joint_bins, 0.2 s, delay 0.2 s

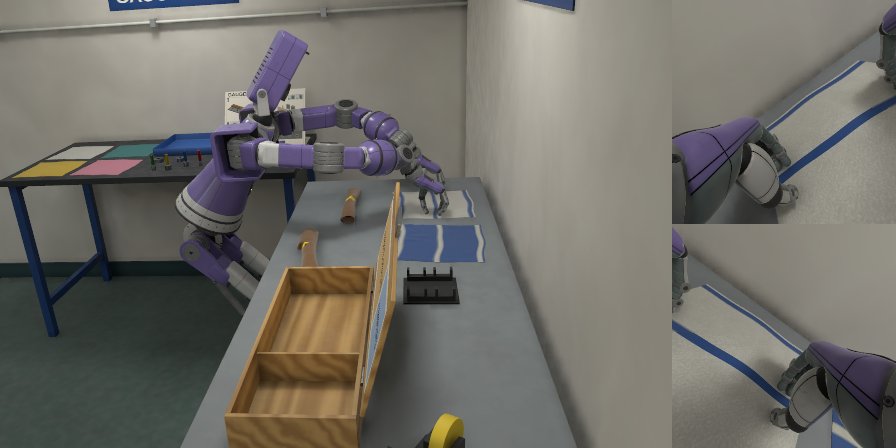R joints 123 26 -104 74 -117 55 -119, 689 -105 875, 0 0 -100, 100 0 0, 25, tips 15 27 125, 21 66 126, 4 67 125, -12 68 121. L joints 125 26 -107 74 65 -53 61, 689 104 875, 1 0 -100, -100 1 -1, 26, tips 15 -26 125, 21 -67 126, 4 -68 125, -13 -67 122. Torso joints 363. Base. Camera 611 -2105 1628, -12 92 -37, 99 10 -6

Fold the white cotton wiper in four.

128 128 128 128 128 128 128 27 128 130 128 128 125 128 128 126 128 128 126 128 128 128 128 128 128 128 128 31 128 126 128 128 130 128 128 129 128 128 130 128 128 128 128 128
